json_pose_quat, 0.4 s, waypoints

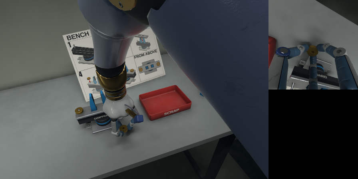R 528 -31 53, 0 0 -100, 49 87 0, 22, tips 0 -21 145, 16 9 146, -15 9 146. Camera 214 144 492, 62 -48 -62, -66 -75 -8
{"arm": {"position": [0.528, -0.031, 0.053], "rotation": [0.001, -0.255, -0.967, 0.001], "gripper": 0.022, "thumb": [0.000, -0.021, 0.145], "index": [0.016, 0.009, 0.146], "middle": [-0.015, 0.009, 0.146]}}

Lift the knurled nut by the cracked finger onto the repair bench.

{"arm": {"position": [0.527, -0.030, 0.020], "rotation": [0.001, -0.253, -0.967, 0.000], "gripper": 0.000, "thumb": [0.000, -0.009, 0.140], "index": [-0.002, -0.001, 0.136], "middle": [0.001, 0.000, 0.136]}}
